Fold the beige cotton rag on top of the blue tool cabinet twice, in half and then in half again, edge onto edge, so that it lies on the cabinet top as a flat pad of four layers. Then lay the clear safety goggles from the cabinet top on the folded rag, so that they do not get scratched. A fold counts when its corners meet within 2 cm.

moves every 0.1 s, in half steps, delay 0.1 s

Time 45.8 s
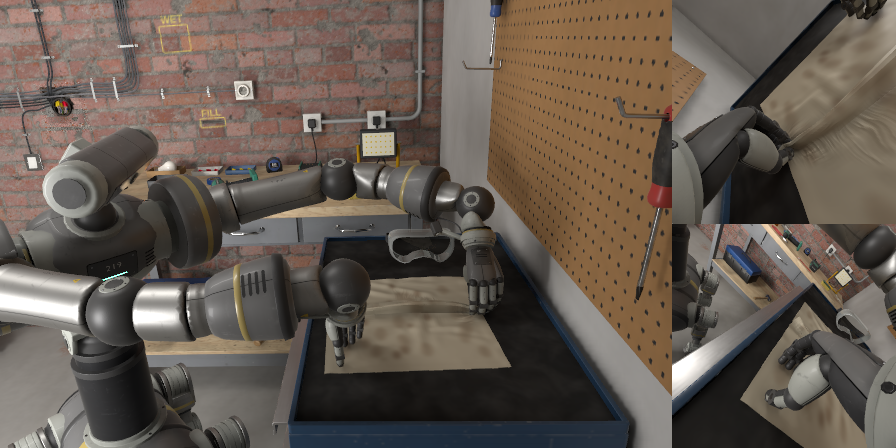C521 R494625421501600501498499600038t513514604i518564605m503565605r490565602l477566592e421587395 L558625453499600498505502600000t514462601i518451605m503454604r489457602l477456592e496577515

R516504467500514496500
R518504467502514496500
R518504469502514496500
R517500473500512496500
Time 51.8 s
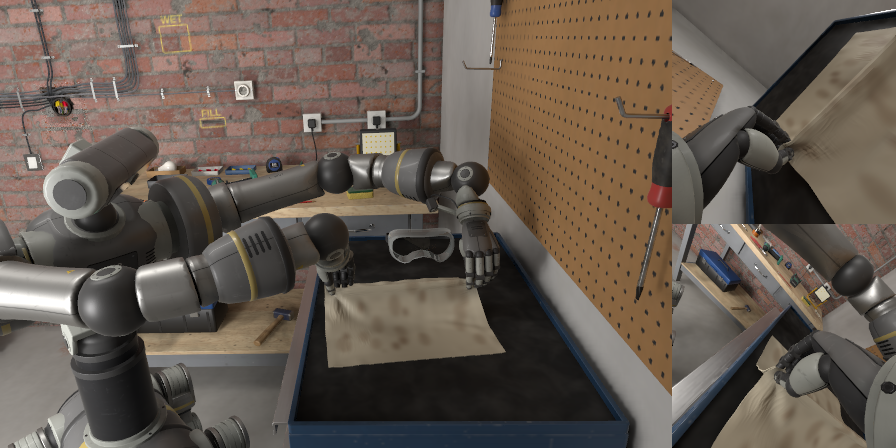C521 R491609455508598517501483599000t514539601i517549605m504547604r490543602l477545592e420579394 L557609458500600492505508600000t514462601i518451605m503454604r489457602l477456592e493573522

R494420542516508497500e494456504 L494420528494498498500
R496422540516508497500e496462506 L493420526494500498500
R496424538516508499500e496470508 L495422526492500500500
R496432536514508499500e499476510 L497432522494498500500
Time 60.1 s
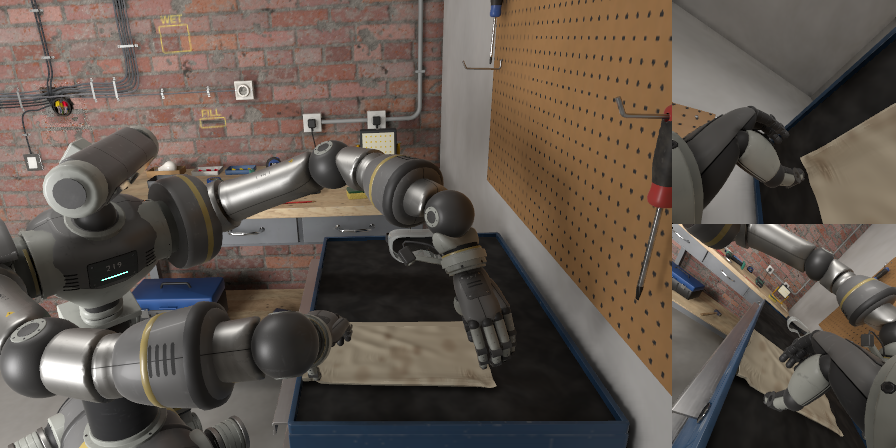C521 R489611399509594533527466590044t512511604i518568605m503568605r489568602l477570592e406586372 L544611402518598509481495598045t512490604i518432605m503432605r489431602l477429592e492557488

R535498510488530505500 L474498541494462502500
R535496510488530507500 L474498541494462502500
R535498510490532507500 L472500544496460502500e482468539
R536500508490532505500i500499500r500499500l500499500 L472498542496460502500i500501500e484476541
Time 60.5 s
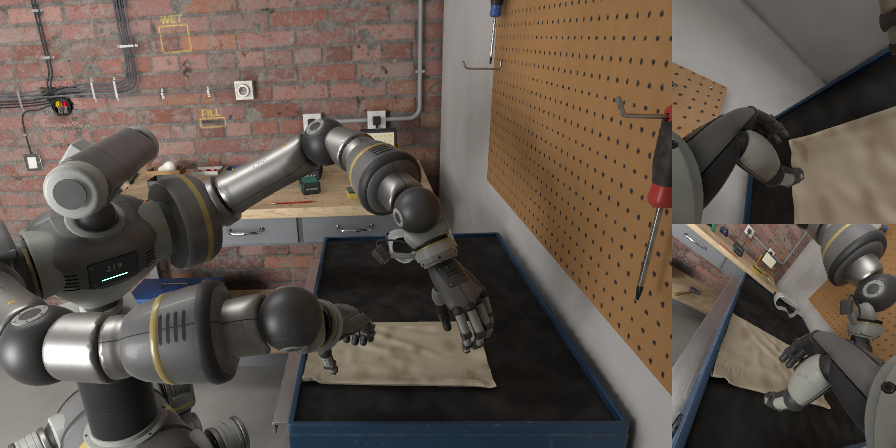C521 R497610401511597522548475584044t512511604i518568605m503568605r489568602l477570592e407582374 L538611411514599509455498589044t512489604i518432605m503433605r489432602l477430592e488548497

R534498508488530505500 L474498541496462504500e482474531
R535500510488530507500 L474500541496462504500e484478529
R536498508488530507500 L474500541496460502500e490492537
R537496510488530505500t500501500m500499500 L474496543496460502500
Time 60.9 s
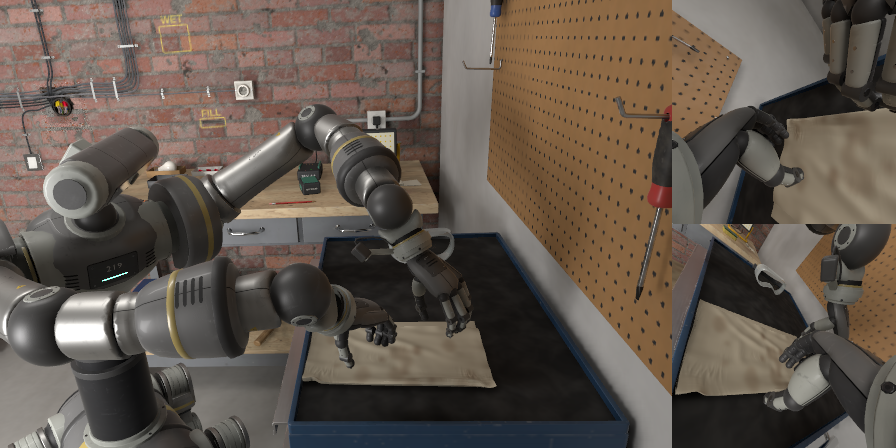C521 R504611402511599513565483574044t512511604i518567605m503568605r489568602l477569592e409579376 L533611419510599510435499576043t512489604i518433605m503433605r489432602l477430592e486544503

R535498512488530505500 L472496544496462502500
R536498508490530507500 L472498540496462502500
R536498508490530507500 L474500539496462502500
R535498510488530507500 L476500541496462502500m500501500r500501500l500501500
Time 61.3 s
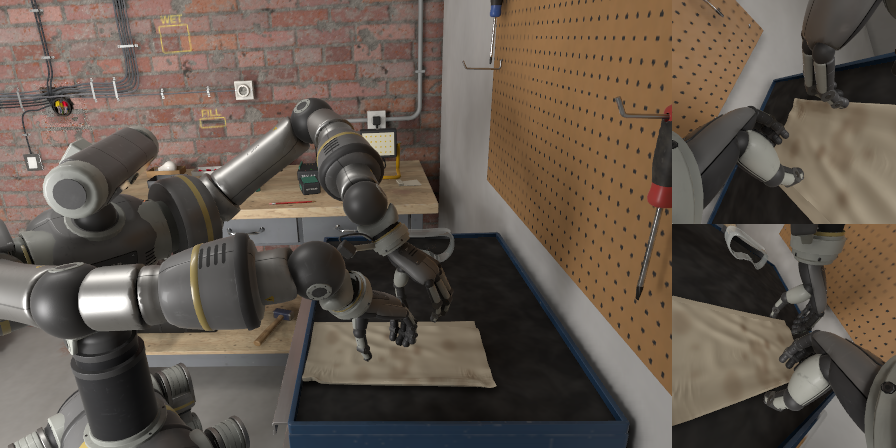C521 R512610404507600502582493557043t512511604i518567605m503567606r489568602l477569592e415573387 L527610429506599509414500551043t512489604i518433605m503433605r489432602l477430592e482541510

R530498508488526505500e527500549 L476498537496466502500
R526498507492522504500e520506545 L480498529496472502500
R518502505494516502500e518504535 L487500521498480502500
R512500503496510502500e509500524 L493500512500488502500
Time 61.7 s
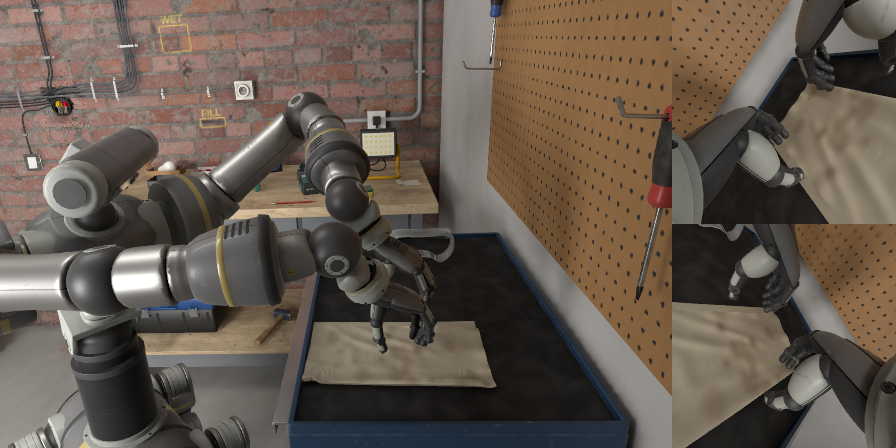C521 R518610405503600495591499541043t512512604i518567605m503567605r489568602l477569592e420574396 L522610436502600507405500530043t512489604i518433605m503433605r489433602l477431592e480539514

Re505500510 L496498504500496500500
hold
hold
L500500500
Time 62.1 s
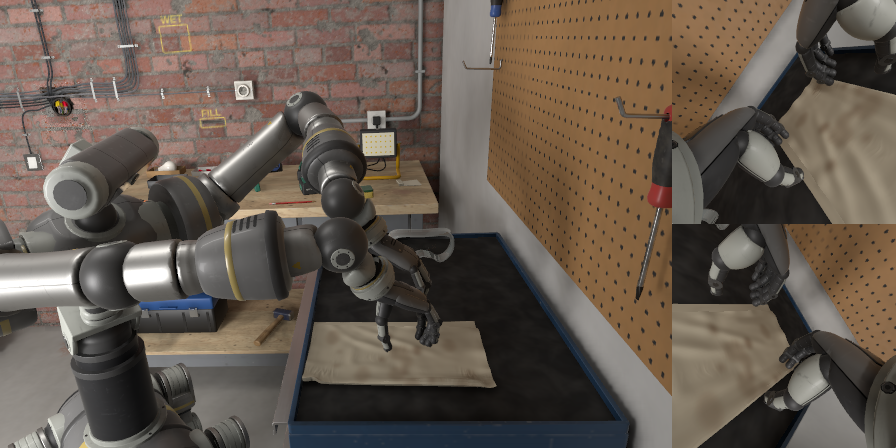C521 R519610406502600493592500538043t512512604i518567605m503567606r489568602l477569592e420574397 L521610437502600507404500527043t512489604i518433605m503434605r489433602l477431592e479539514

R492502502500498498500 L506502502500496500500t500501500i500499500m500498500r500498500l500498500
R480506503502498496500e475498449 L516508503500490500500
R466508504504500496500e464498430 L526512505500482502500t500503500i500497500m500496500r500496500l500496500
R456508508506498494500 L532512506500478502500i500497500
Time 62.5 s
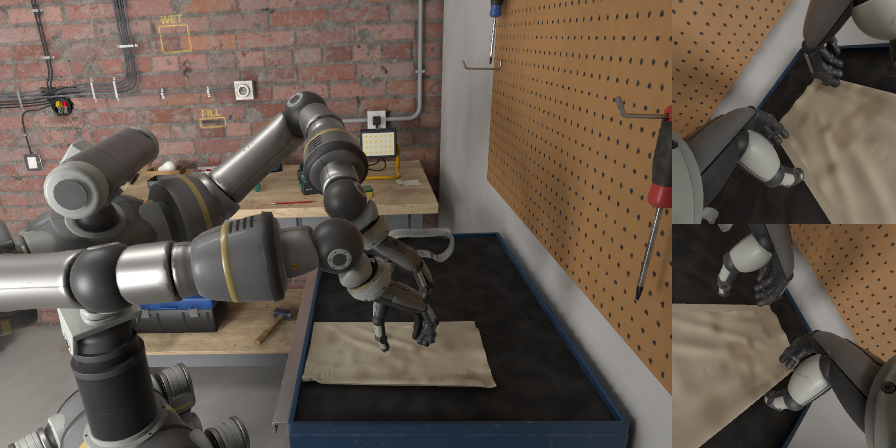C521 R516610406504600494592499539043t512512604i518567605m503567606r489568602l477569592e416573388 L524611438502600507402500522045t512489604i518432605m503432605r489431602l477429592e480539512

R453510513506498494500 L536514508500476500500t501503500i500497500m500497500
R451512513506498494500e457504438 L536514508498474500500t501504500i500496500m500496500r500496500l500498500e517520485
R451512513506498494500e457510444 L536514508498474500500t500503500i500498500m500498500r500498500e521526489
R453512513506498494500 L538516508500476500500t500505500i500495500m500495500r500495500l500496499
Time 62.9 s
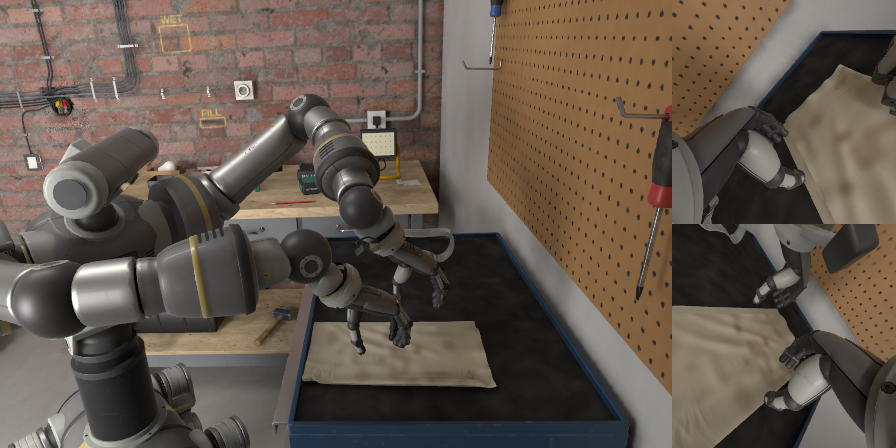C521 R508612408509600497591493540043t512512604i518567605m503567606r489568602l477569592e409573378 L530613439500600506400499506051t513492604i518429605m503429605r489428602l477426592e482541509

R453510511506498492500 L538514508500476500500t500502500i500498500m500498500r500498500l500498499
R451510511506498492500 L536514506500476500500t500505500i500495500m500495500r500495500l500495498
R454512510504498494500 L532516506500476500500t500502500i500498500m500498500r500498500l500497499
R462516510504498496500 L530516506500478500500t500505500i500495500m500495500r500495500l499494498
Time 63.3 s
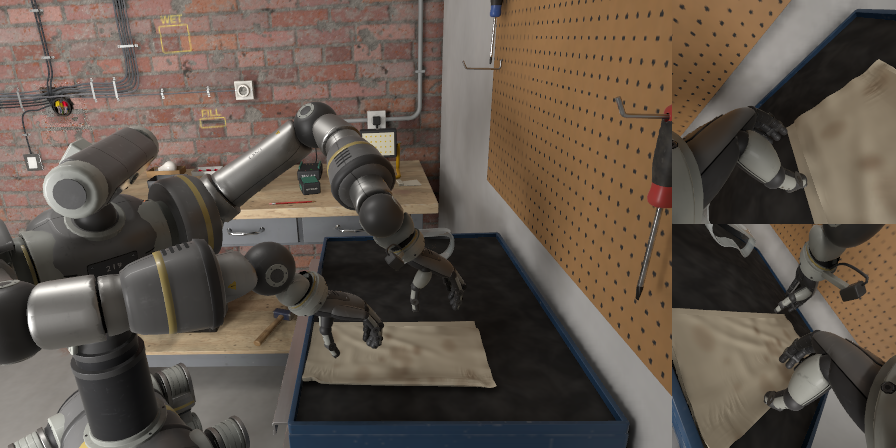C521 R498614411515599501590486541043t512512604i518567605m503567606r489568602l477569592e400573368 L538616441498600506401499488059t513496604i518425605m503425605r489424602l478425592e485544504

R470518508504498496500 L522518505498482500500t500502500i500498500m500498500r500498500l499497499e513520489
R480520505 L514518503498490500500t500504500i500496500m500496500r500496500l499496498
R490520503 L510520503500496500500l500498499
R494522502 L506520502
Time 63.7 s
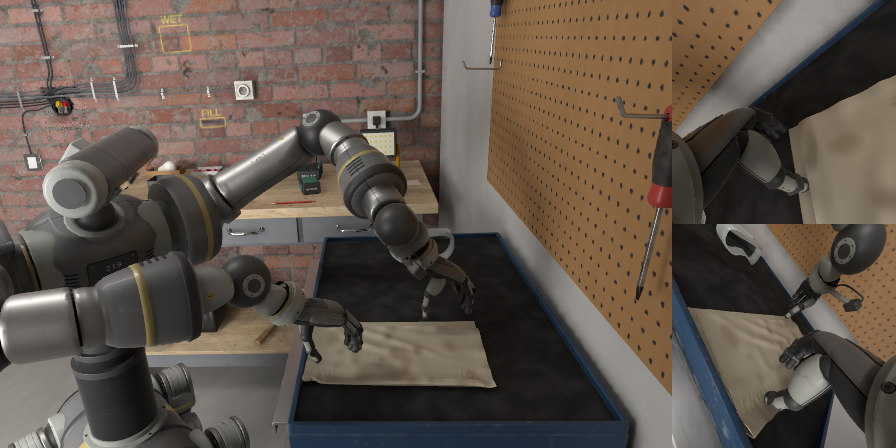C521 R491618413518598504589482541043t512512604i518567605m503567606r489568602l477569592e394575363 L543620442497600504403498475069t513501604i518420606m503420605r489420602l477420590e488548501

R498526500 L502522500
R500526500 L500522500
R500520500 L498518500
hold
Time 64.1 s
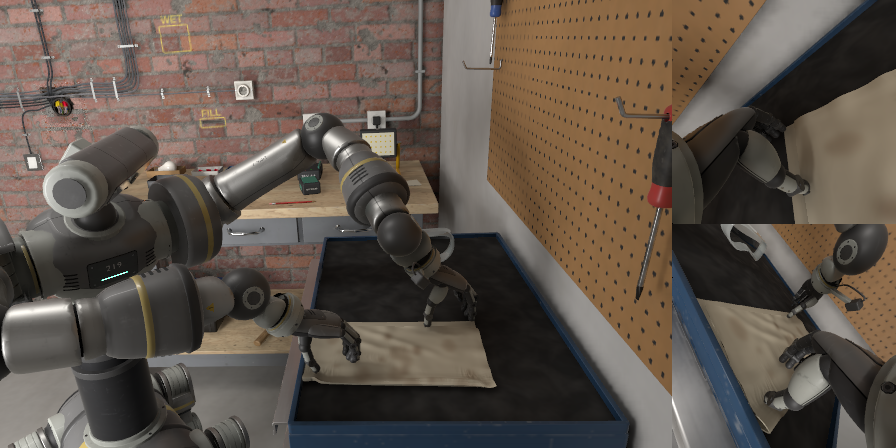C521 R490624413518598504589483541043t512512604i518567605m503567606r489568602l477569592e394577363 L544625442497600505403499475071t513502604i518418605m503419605r489418602l477420590e489549500

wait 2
R500504500 L502504500
Li500501500
R502504500 L500504502500504502500
Rt501499500 L500504504500510502500t500502500i499500500m500498500r500498500l499497499
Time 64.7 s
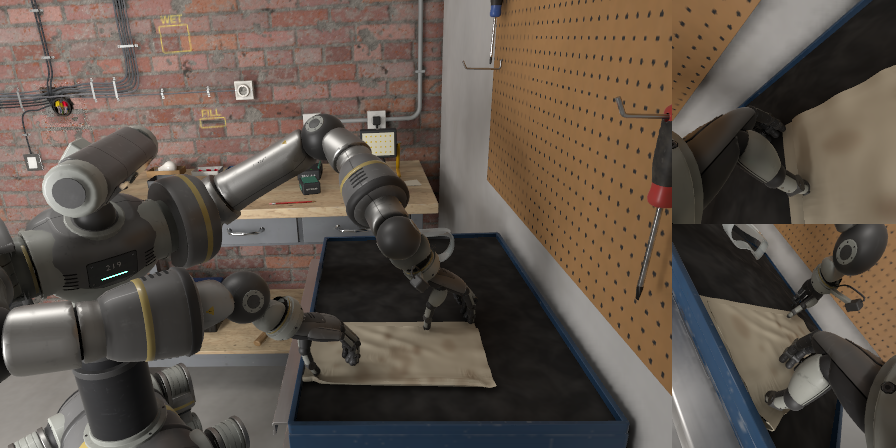C521 R490624413518598504589483541042t512513604i518567605m503567606r489568602l477569592e394577363 L544625442498600505403499475071t512502604i518418605m503419605r489418602l477420590e489549500

L498504504500512500500
L498504504500514500500t500502500i500499500m501498500
L498504506500514502500t500502500
L498504506500514502500t500503500i501499500m501497500r500499500l500499499
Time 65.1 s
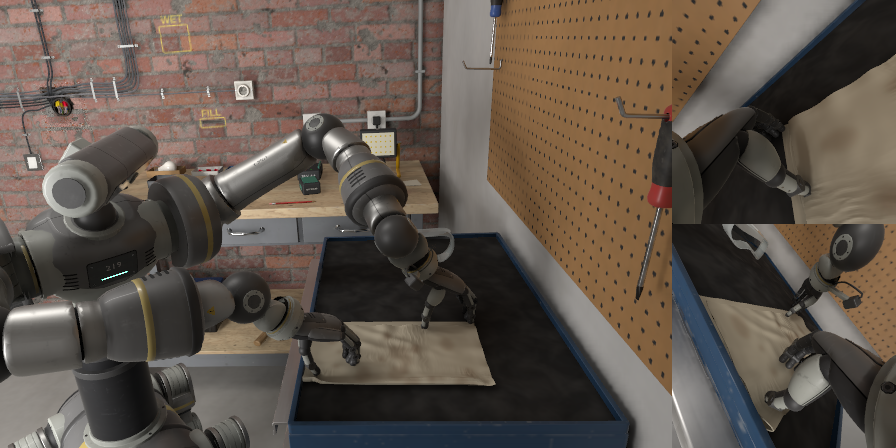C521 R490624413517598504589483541042t512512604i518567605m503567606r489568602l477569592e395577363 L543625443498600505401499484075t513504605i517417605m503417605r489417602l476417588e489550503

Rt501499501 L498504506500512500500i500499500l500499499
L498504504500512500500i500499500m500497500r500499500
Ll501500500
L500504502
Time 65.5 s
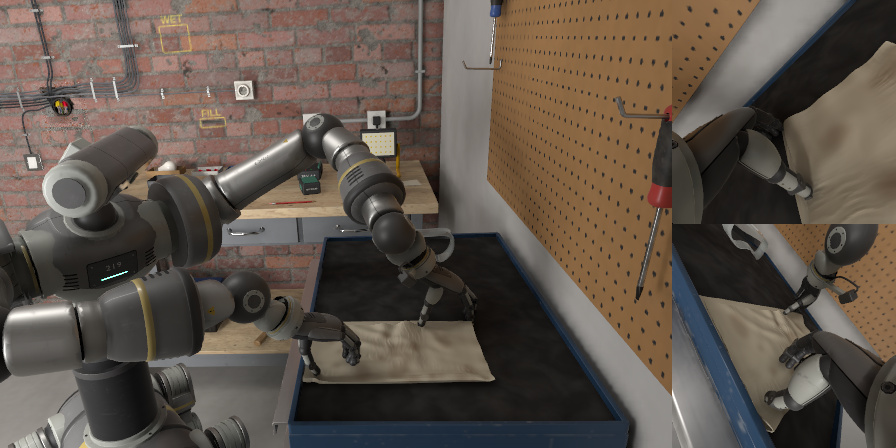C521 R490624413517598504589483541042t512512605i518567605m503567606r489568602l477569592e395577363 L543625443499600505400499492078t513506605i517416605m504415605r489416602l476416588e489550506

Li501499500l500501501
Rt502499500 Lt498501499
L502504502l499499500
Lm500501500
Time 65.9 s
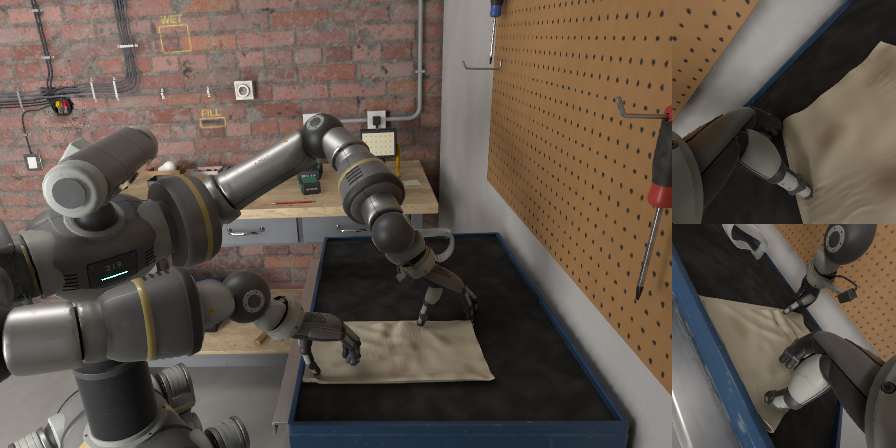C521 R490624413517598503589483541042t512512605i518567605m503567606r489568602l477569592e395577363 L542625444499600505400499493079t513506604i517415605m504414605r489416602l477417588e489550506

Lt499500500
hold
hold
R508490500e502490504 L502490502500500502500t500496500i500502500m500502500r500501500l500501501
R514476499e506484508 L502474502t500494500i500505500m500505500r500504500l500503502
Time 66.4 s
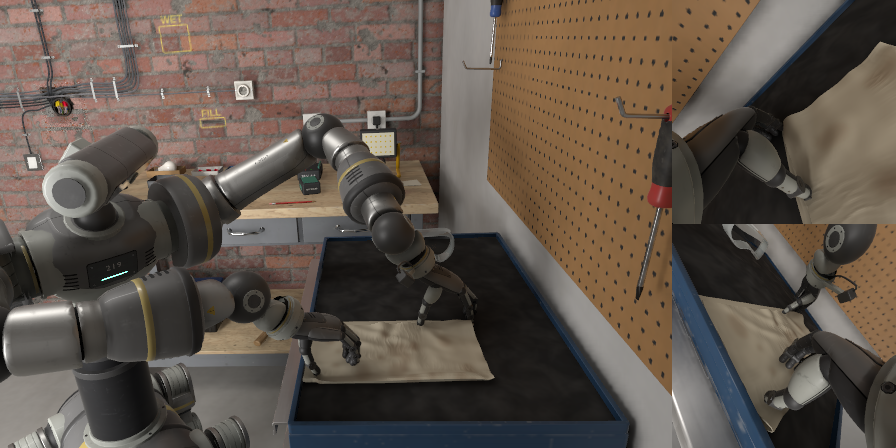C521 R491623413517598504589483541043t513512605i518567605m503567606r489568602l477569592e395577363 L543625444498600505400499493078t512506604i518416605m504415605r489416602l476416588e489550507

R518462499t500499500e509484510 L502462502t500494500i500505500m500505500
R516460501t499500500e509486510 L498460500t500495500i500505500m500505500r500504500l500503502
R516464499e509488510 L500464500t500496500i500504500m500505500r500504500l500504502
R514470499e507490510 L502472500t500494500m500502500r500506500l500505502
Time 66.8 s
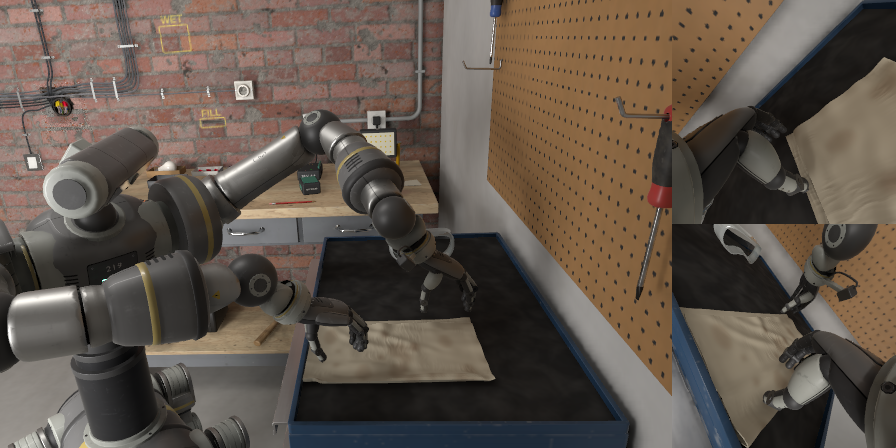C521 R494615413518598504589483542043t513511605i518567605m503567606r489568602l477569592e397574365 L543617444498600505400499493065t512499604i518422605m504421605r489421602l477421590e487548509

R508482500e504494506 L500484500t501487500i500506500m500503500r500507500l500505502
Re502498502 Lt500498500i500501500m500501500r500501500l500501500
Lt500503500m500502500
L502502498l500498499
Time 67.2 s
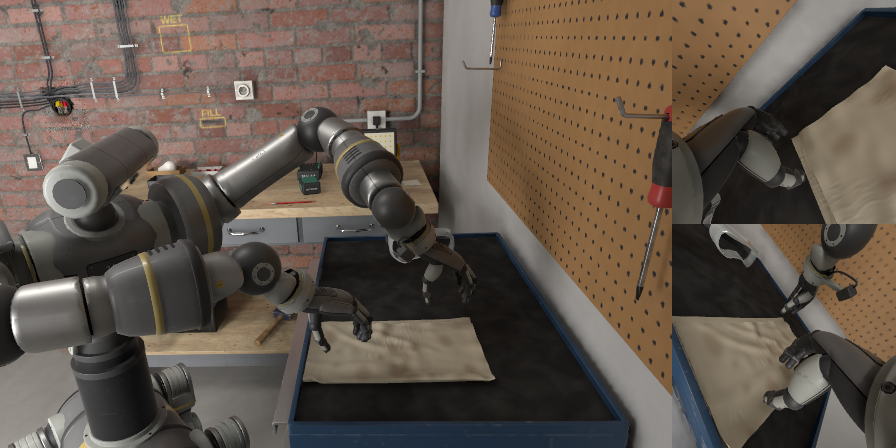C521 R495613413517598504589483541043t513512605i518567605m503567606r489568602l477569592e397573366 L543615444498600505400498493056t513493604i518425605m504424605r489425602l477426592e486547509

L500500498500502500500
L500498494500508500500
L501502490498514498500
L505504482498522498500
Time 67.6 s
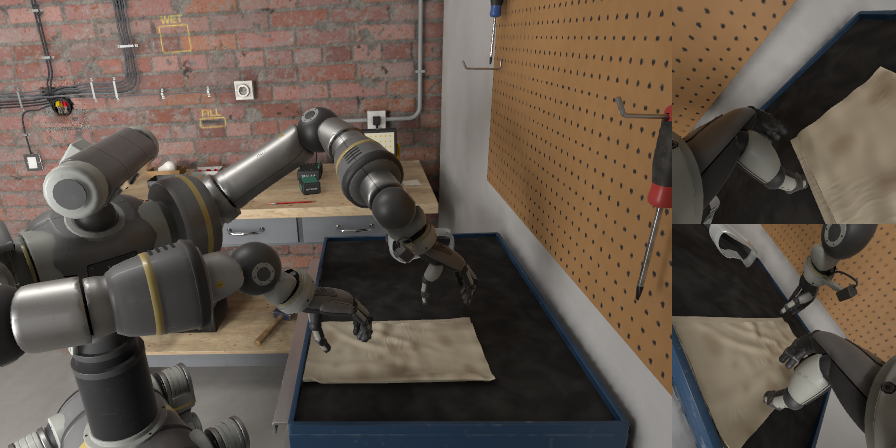C521 R495613413518598503589482541043t513512605i518567605m503567606r489568602l477569592e397573366 L543614443498600505400499497060t512497604i518425605m504424605r489424602l477426592e486547509

L507502478498528498500
L507500474498532498500
L506502472498536498500
L506504472498538498500
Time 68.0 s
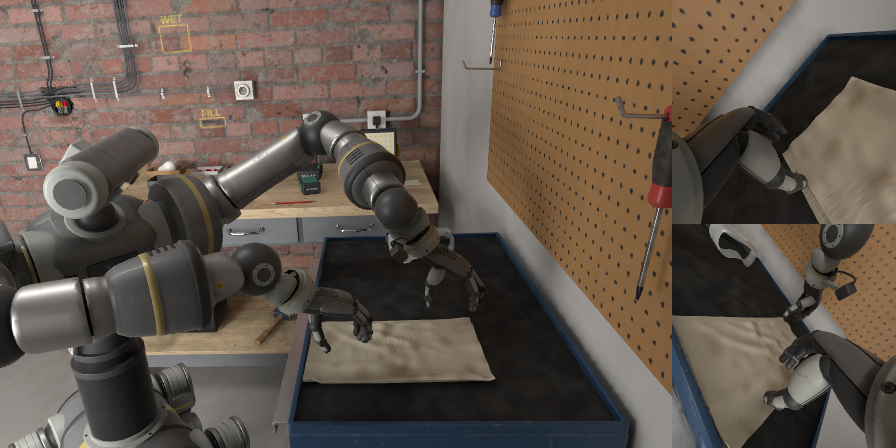C521 R495613413518598504589483541043t513512605i518567605m503567606r489568602l477569592e397573366 L544615438501600504402500518060t512497604i518425605m504424605r489424602l477426592e487549510

L506502472496536498500
L506502472496536498500
L506502472496536496500
L506502472498536496500
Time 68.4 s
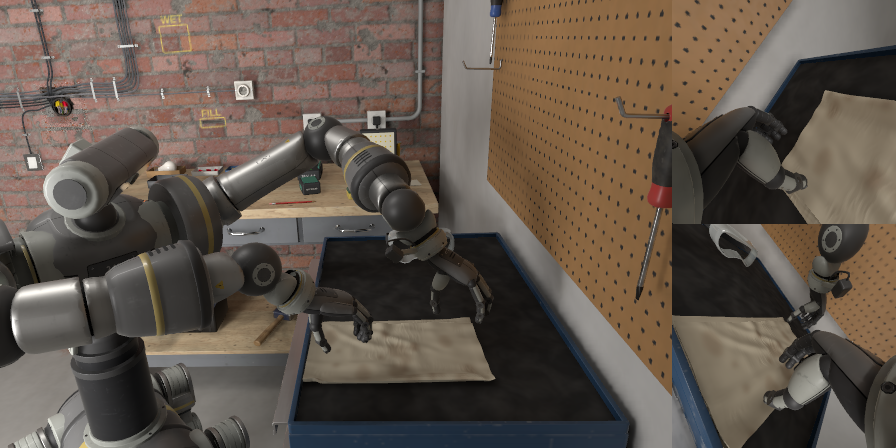C521 R495613413518598504589483541043t513512605i518567605m503567606r489568602l477569592e397573366 L546615432503600501410502544060t512497604i518425605m504424605r489424602l477426592e489552511

L506502472498536498500
L506502472496536498500
L506502472496536498500
L506502472498538496500
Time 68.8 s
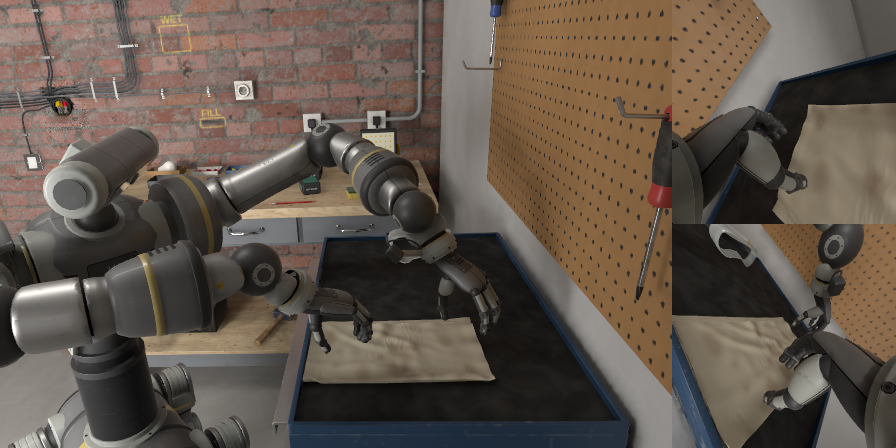C521 R495613413518598504589483541043t513512605i518567605m503567606r489568602l477569592e397573366 L547616425505600497427505569060t512497604i518425605m504424605r489424602l477426592e491557510

L506502472498538496500
L506504472498536498500
L508502472496536498500r500501500
L506502472496538498500
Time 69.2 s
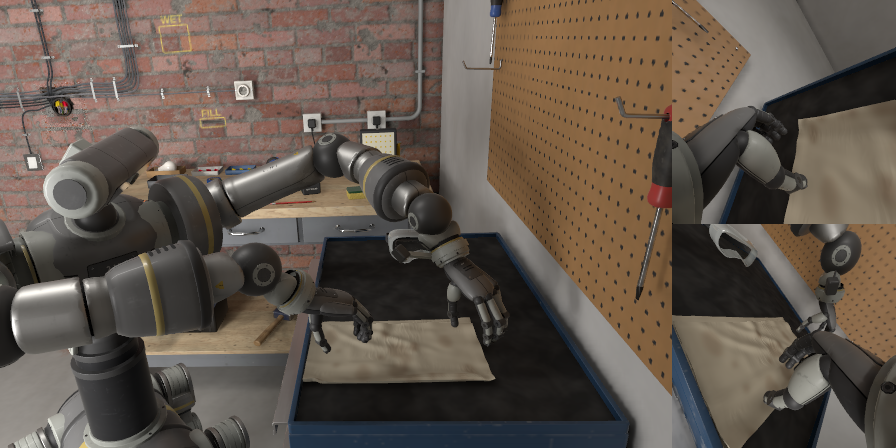C521 R495613413518598504589483541043t513512605i518567605m503567606r489568602l477569592e397573366 L549616418505600494449508586060t512497604i518425605m504424605r489424602l477426592e494563507

L507502474498538498500
L506502472498536496500
L506504472498536496500t500499500
L507506478498534496500
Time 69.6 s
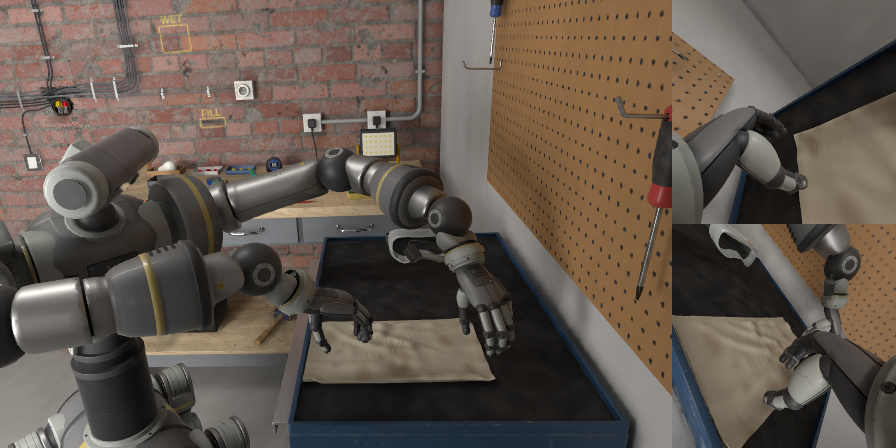C521 R495613413518598504589483541043t513512605i518567605m503567606r489568602l477569592e397573366 L550616413505599491470510595060t512497604i518425605m504424605r489424602l477426592e496568503

L505508482498532498500
L503512486498522498500
L501516488498514498500
L502520492
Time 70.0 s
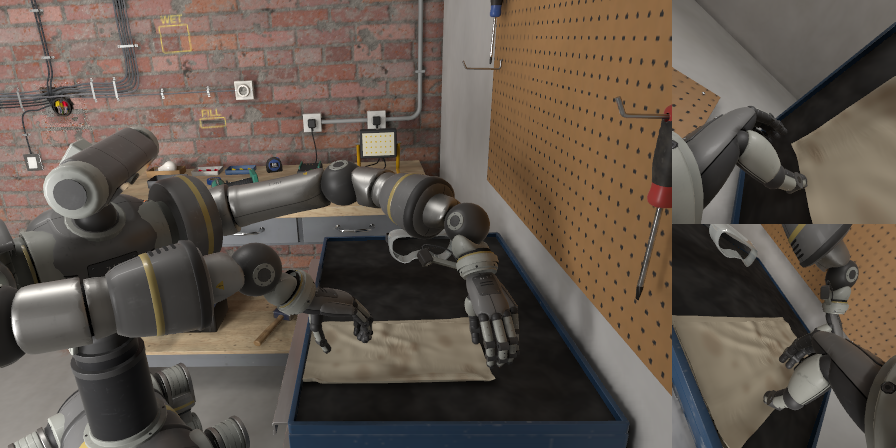C521 R495613413518598504589483541043t513512605i518567605m503567606r489568602l477569592e397573366 L551619409504599488491512599059t512496604i518425605m504424605r489424602l477426592e498574496

L502524496
L502526498
L500524500
L500516500
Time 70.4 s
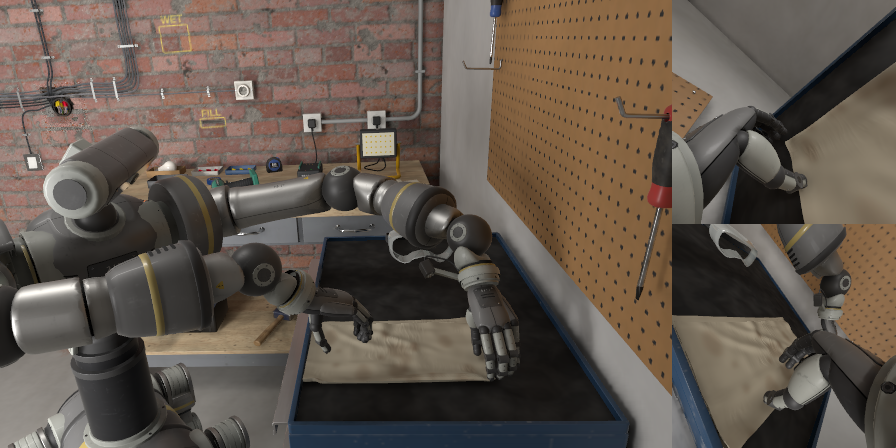C521 R495613413518598504589483541043t513512605i518567605m503567606r489568602l477569592e397573366 L551623408505599488491512599059t512496604i518425605m504424605r489424602l477426592e498576495

hold
hold
Lt501500500
Lt501497500i500502500m500502500r500501500l499500500
L500506504i500501500m500501500r500504500l499501500
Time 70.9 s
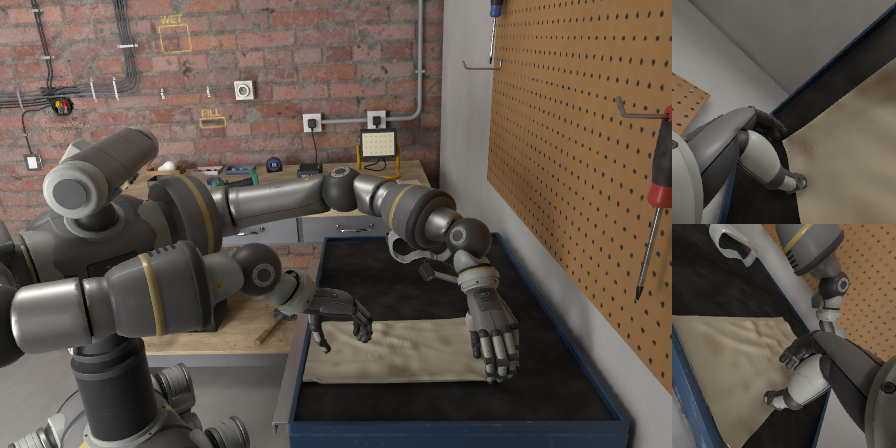C521 R495613413518598504589483541043t513512605i518567605m503567606r489568602l477569592e397573366 L551624408505599488491512599059t512496604i518425605m504425605r489425602l477426592e498576495

L500506506498498500500t501490500i500505500m500502500r500506500l500503500
L500506508498496500500t500496500i500503500m500503500r500502500l500500499
L500506508498496500500t500495500i500505500m500505500r500503500l499500499
L500506506502496500500t500497500i500505500m500505500r500503500l499498499
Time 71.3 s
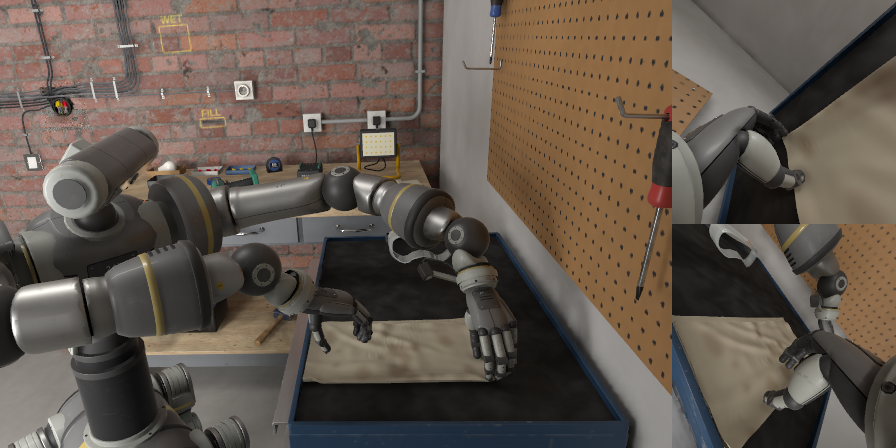C521 R495613413518598504589483541043t513512605i518567605m503567606r489568602l477569592e397573366 L551624410505599487489513599049t512491604i518429605m504428605r489429602l478431593e498576497

L502508504506496502500t501496500i500505500m500505500r500505500l499498498
L502508502510498501500i500504500m500505500
L500508502512498501500t501492500i500504500m500502500r500505500l499501498
L500508502512498501500t501484498i500508499m500503499r500505500l500505499
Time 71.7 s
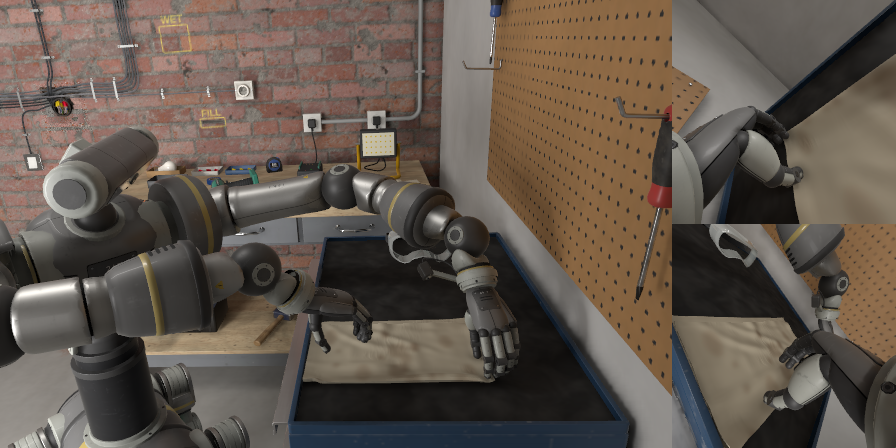C521 R495613413518598504589483541043t513512605i518567605m503567606r489568602l477569592e397573366 L551625410504600493488508599041t512487604i518434605m504433605r489433602l477430592e498575495

L500508500512498501500t502477495i500511498m500505499r500505500l500507500
L502506498510500501500t501484497m500505499r500505500l500507500
Lt500495500i500504500m500504500r500505500l500506500
L500504500t500504502m500503500r500505500l500506500
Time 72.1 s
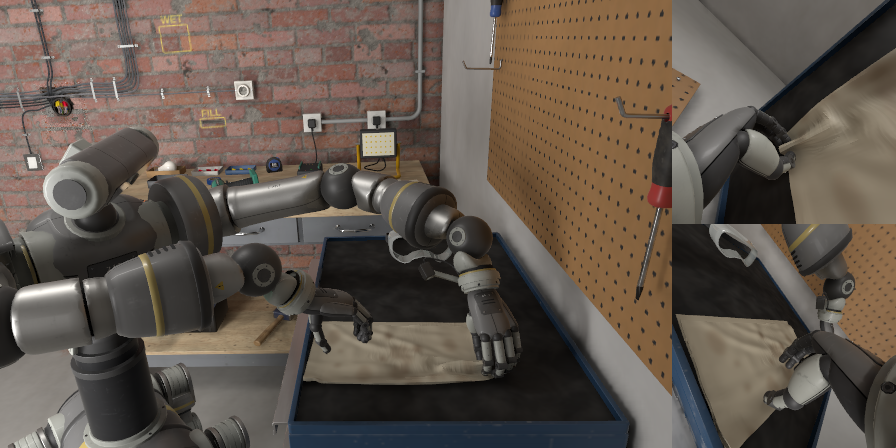C521 R495613413518598504589483541043t513512605i518567605m503567606r489568602l477569592e397573366 L551625410504600500487500599014t514467601i518444603m504438604r489440602l477438591e498574492

Lt499506502r500505500l500505500
Lt500505502i500499501l500504500
Lt500504502m499501501r500503500
Lt500504501
Lt500503501m500501501r500502500l500502500
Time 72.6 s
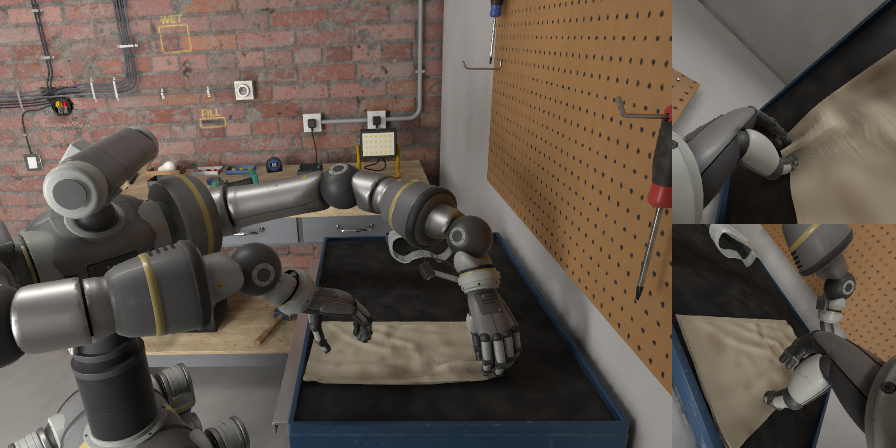C521 R495613413518598504589482541043t513512605i518567605m503567605r489568602l477569592e397573366 L551625410504600500487501599018t513473604i517445605m503441605r489446602l477444591e498574492

L500506502m500501500
L500504506498504500500t500503501i500498501r500499500l500499500
L501504510496508500500t500504501r500496500l500496500
L501504510498508500500t500509500i500494500m500496500r500491500l500491500
L500506508t500505500i500499500m500500501r500496500l500496500
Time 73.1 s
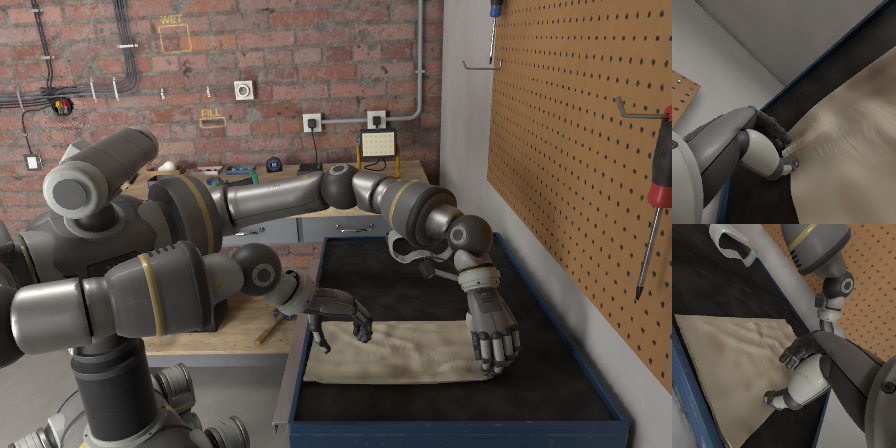C521 R495613413518598504589483541043t513512605i518567605m503567606r489568602l477569592e397573366 L551625411504600498490502599020t513475604i517443605m503442605r489446602l477444591e498574493

L500506508500504500500t500508500i500496500m500497500r500495500l500495500
L501504510t500506501m500499500r500498500l500498500
L503506510502502500500t500510501i501494500m500496500r500495500l500495500
L500506508502502500500t500507501i501497500m500499500r500499500l500499500
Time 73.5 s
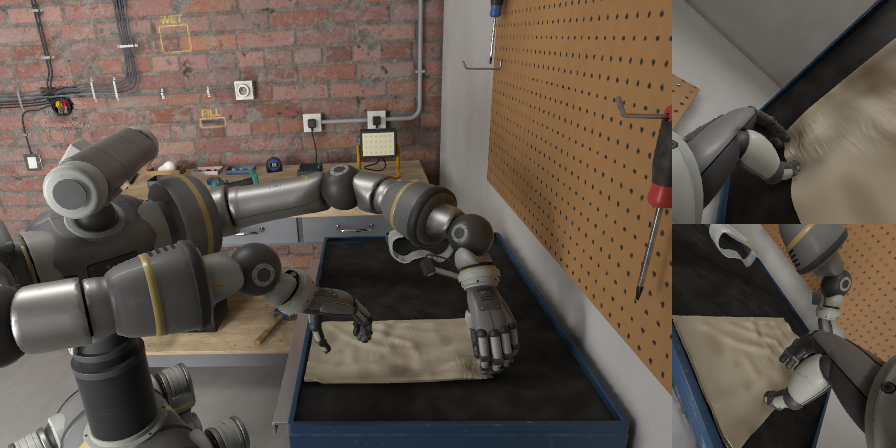C521 R495613413518598504589483541043t513512605i518567605m503567606r489568602l477569592e397573366 L551625413504600498493503600030t513481604i517438605m503439605r489439603l477437592e498575494

L500506506502504500500t500510500i501495500m500496500r500496500l500496500
L502506508t500508500i500497500m500499500r500499500l500499500
L502506508t500511500i500494500m500496500r500495500l500495500
L501506510500502500500t500508500i500496500m500498500r500498500l499498500
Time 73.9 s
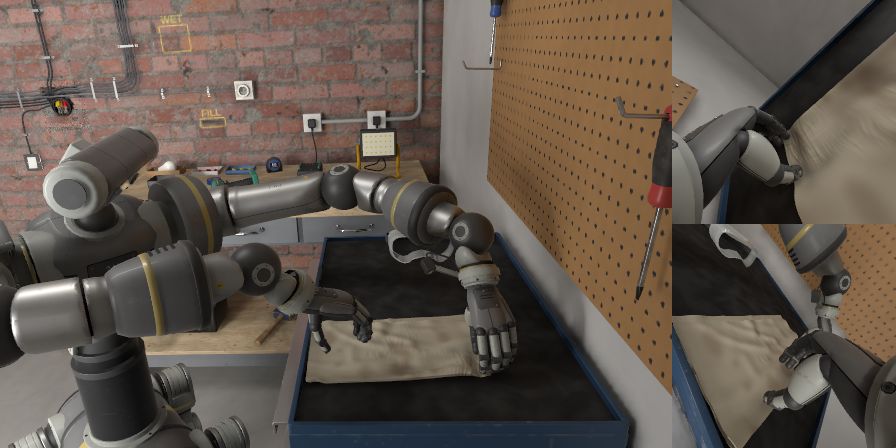C521 R495613413518598504589482541043t513512605i518567605m503567606r489568602l477569592e397573366 L551625414504600499495502600038t513486604i518435605m503436605r489435603l477434592e498575494

L500506508t500511500i500492500m500495500r500495500l499495500
L500506508500502502500i500498500m500498500r500498500l500498500
L500506508t501509500i499497500m500495500r500495500l501498500
L503506510i499500500l500497500
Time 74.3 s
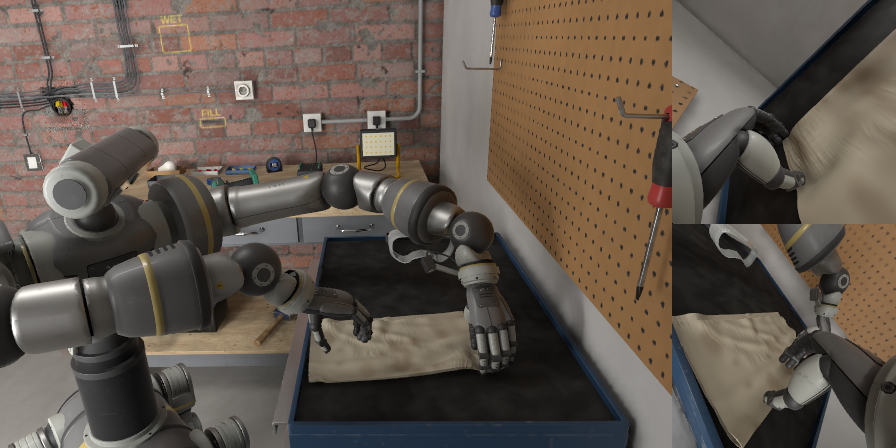C521 R495613413518598504589482541043t513512605i518567605m503567606r489568602l477569592e397573366 L551625415504600499496501600052t512495604i518429605m503432605r489431603l477429592e498575495

L503506510500502500500t502508499i500496500m500494500r500494500l500494499
L502506508t502505500i500498500l500496500
L500506508t501507499i500495500m500494500r500494500l500495499
L500506508t501503500m500496500
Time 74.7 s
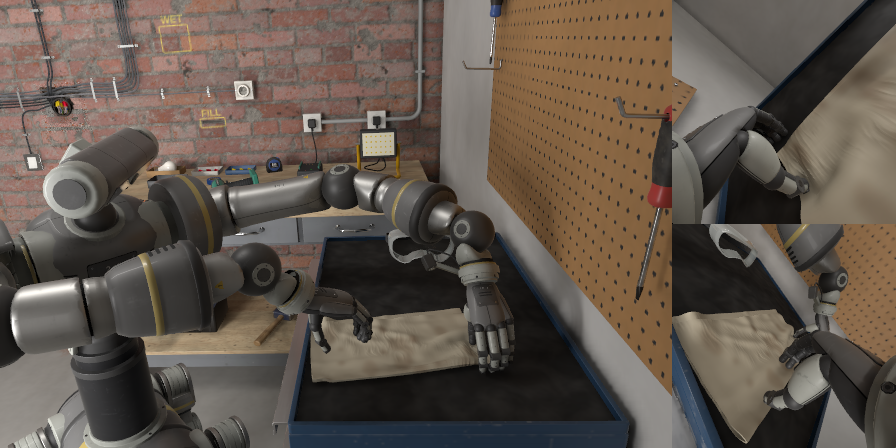C521 R495613413518598504589482541043t513512605i518567605m503567606r489568602l477569592e397573366 L551625417503600499497501600064t513503604i518426605m503426605r489425603l477423591e498575496

L502506508t501505500i500494500m500494500r500494499l500495498
L502506508t501507499i500492500m500492500r500493499l500494497
L500506506500502500500t501510498i500490500m500490500r500491500l500493496
Lt501508497i500492499m500491500l499494497
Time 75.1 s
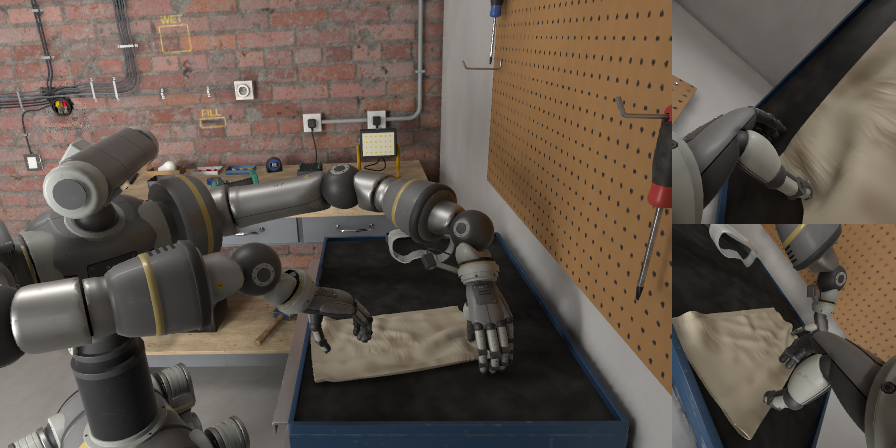C521 R495613413518598504589482541043t513512605i518567605m503567606r489568602l477569592e397573366 L551626418503600499497501600076t513508604i518419606m503420606r489419602l477419589e498576497

Lm500492499r500495500
Lt500501499m501493500l499496498
Lt499496502m501495500
Lt499494503m501497500
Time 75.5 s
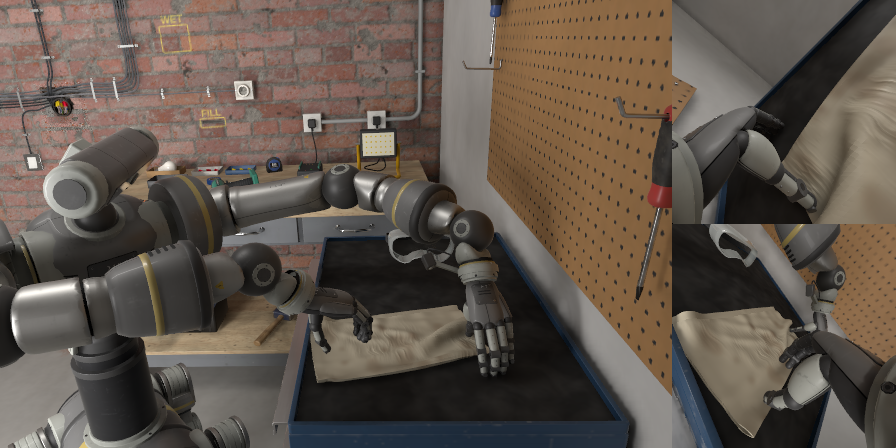C521 R495613413518598504589483541043t513512605i518567605m503567606r489568602l477569592e397573366 L551626418503600499498501600081t514516601i518412605m503410605r489411602l476413586e498576498

Lt499494503
Lt499494502m500500499
Lt499494502m499503500
Lt500494502i500502500m499504500r500502500l500501501
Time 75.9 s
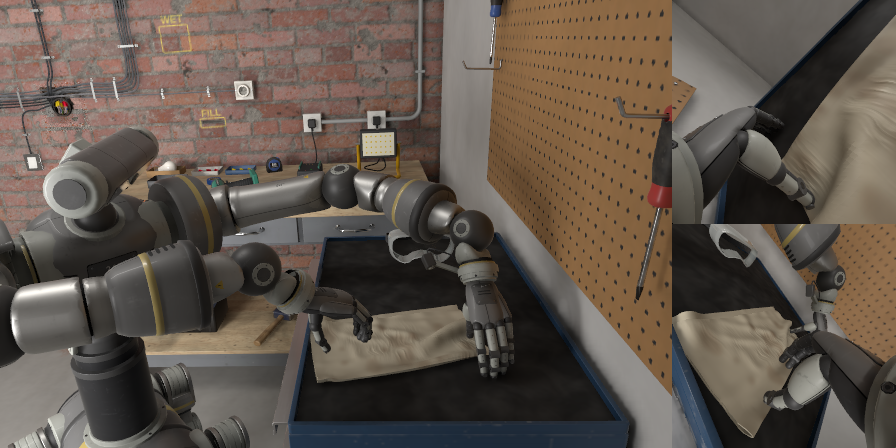C521 R495613413518598504589482541043t513512605i518567605m503567606r489568602l477569592e397573366 L551626418503600499498501600081t512513602i518412604m504408605r489411602l476413586e498576497

L502502492496500500500t500494502i500501500m500502500r500504500l500503501
L501500484492498500500t501489503i500504501m500503501r500505500l500504502
L501498482490498501500t501496501m500503500r500502500l500501500
L501498482490498499500t501496501i500505500m500506500r500503500l500501501
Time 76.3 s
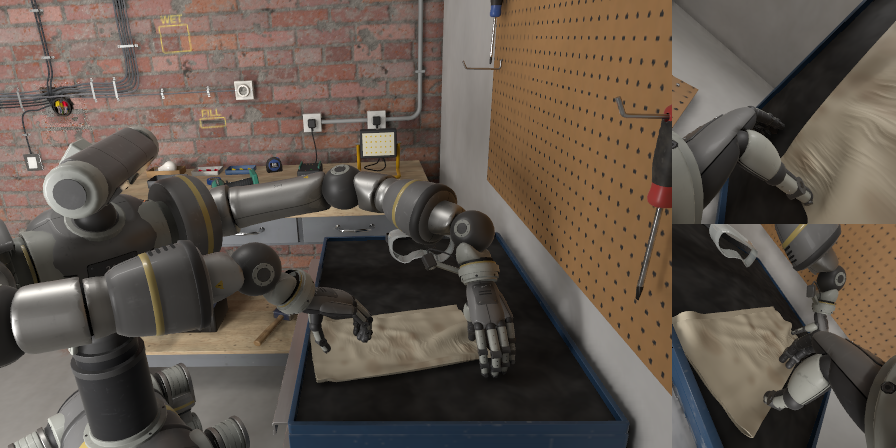C521 R495613413518598504589483541043t513512605i518567605m503567606r489568602l477569592e397573366 L551625417503600497497503600081t512510603i518414605m503411605r489415602l477416587e498576497

L503500482490500499500t501495500i500504500r500503500l500502501
L501500482490500501500t501493501i500504500m500505500r500504500l500504502
L501502482i500503500m500505500r500504500l500501501
L501502480496498500500m500502500r500505500l500501501
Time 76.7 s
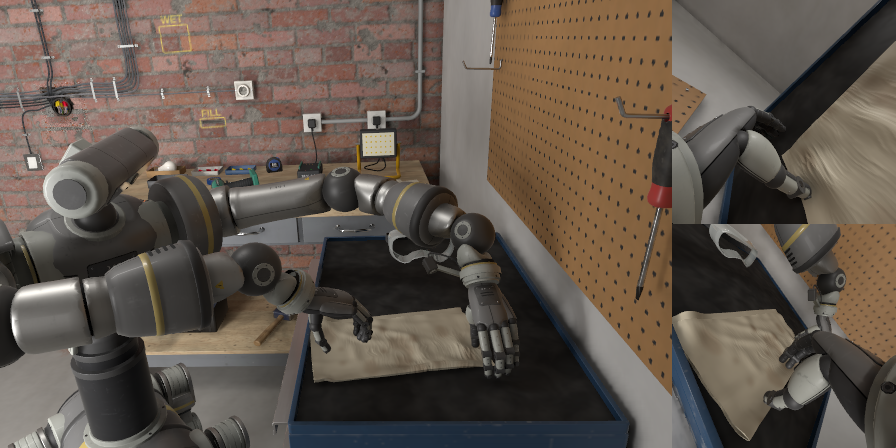C521 R495613413518598504589483541043t513512605i518567605m503567606r489568602l477569592e397573366 L552624413504599490497510599073t512505604i517420605m503418605r489419602l477419589e498577495

L501504480496498500500t500488501i500506500m500503500r500505500l500504502
L501504480496498500500t500497500i500502500m500503500r500502500l500503501
L503504480t500495500i500504500m500505500r500503500l500504502
L503504480496498500500t501496500i500504500m500505500r500504500l500505501
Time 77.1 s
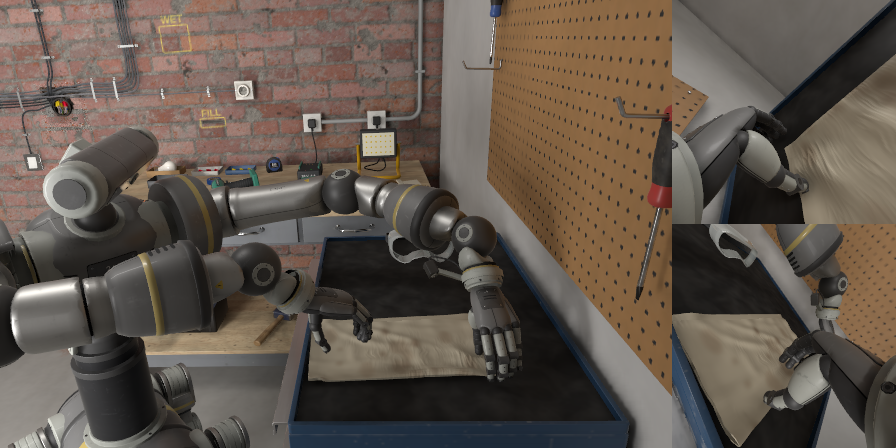C521 R495613413518598503589482541043t513512605i518567605m503567606r489568602l477569592e397573366 L552624409504599488496512599064t512500605i517424605m503422605r489424602l477422591e498578492

L501504480i500505500m500505500r500505500l500504501
L501502484496498498500t501494500m500505500
L502482492t501495500l500501500
L500462506t500495500i500502500m500504500r500502500l500503500
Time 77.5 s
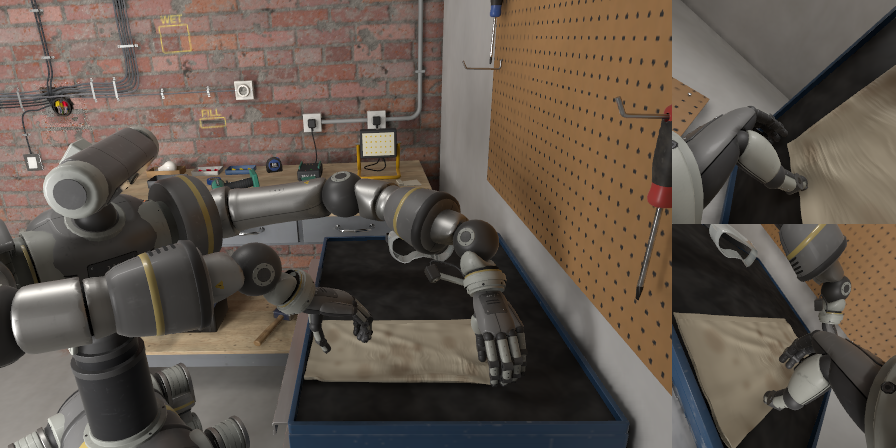C521 R495613413518598504589483541043t513512605i518567605m503567606r489568602l477569592e397573366 L552624405504599486494514599055t512496604i517429605m503428605r489428602l477427592e498577490

L497458526502498500500t500495500i500503500m500504500r500503500l500504500
L494470546506496502500t500495500i500505500m500505500r500505500l500504500
L493484558508496502500t500495500i500505500m500505500r500505500l500504500
L493492564508496502500t500495500i500505500m500505500r500505500l500504500
